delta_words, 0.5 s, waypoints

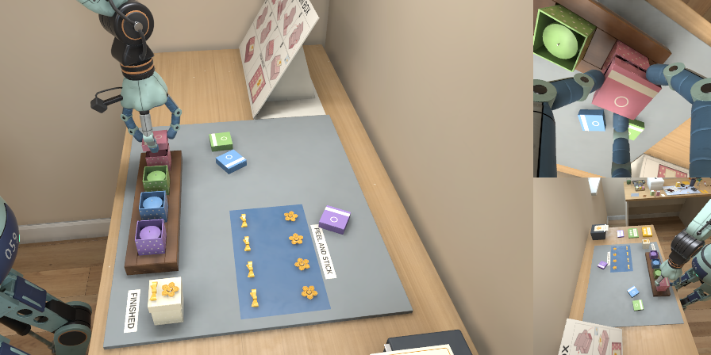R -227 569 772, 5 100 -2, -12 3 99, 49, tips 0 -28 146, 31 16 147, -30 16 147. Base. Camera 673, 1 66 75, 100 -1 0

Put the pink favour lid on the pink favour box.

R left 4 down 11 tipnear 4 cw 1 tipright 5 close 15t500503499i491497498m509497498 B500500500
